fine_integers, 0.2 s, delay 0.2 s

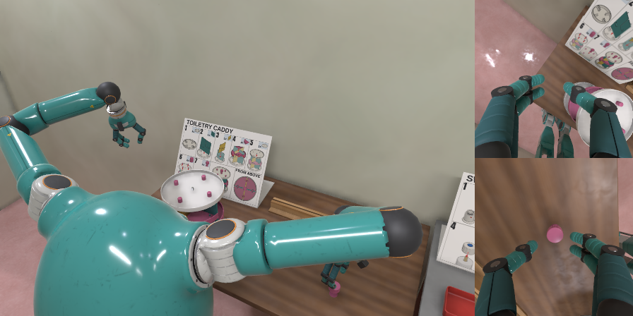R 342 -444 845, 1 -1 -100, -92 40 -1, 50, tips 0 -34 146, 12 33 147, -12 33 147. L 465 338 1095, 33 7 -94, 43 -90 9, 29, tips 0 24 146, 12 -22 146, -12 -22 147. Base. Camera -431 -471 1753, 77 34 -55, 38 -92 -3
34247,-44443,84464,-17195,26277,-127,4987,0,-3404,14562,1151,3279,14670,-1152,3306,14698,46482,33832,109528,30020,7116,5365,2886,0,2361,14557,1152,-2233,14648,-1151,-2237,14678,0,0,0

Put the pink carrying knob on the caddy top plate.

34203,-44485,84117,-17317,26281,-121,4976,0,-3413,14559,1152,3289,14663,-1152,3315,14692,46460,33818,109525,30019,7123,5372,2896,0,2373,14588,1151,-2184,14658,-1151,-2271,14687,-6,-3,-1
